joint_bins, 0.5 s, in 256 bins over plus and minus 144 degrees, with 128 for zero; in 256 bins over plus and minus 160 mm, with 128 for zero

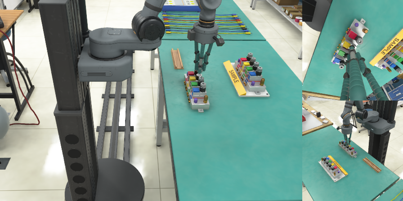R joints 2 -17 14 138 -9 33 -157, 452 59 114, 0 0 -100, 27 96 0, 21. Torso joints 800. Base. Camera 165 -1079 759, 5 81 -58, 100 -5 3

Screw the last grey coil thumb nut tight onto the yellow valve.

128 128 129 129 128 126 129 33 128 128 128 128
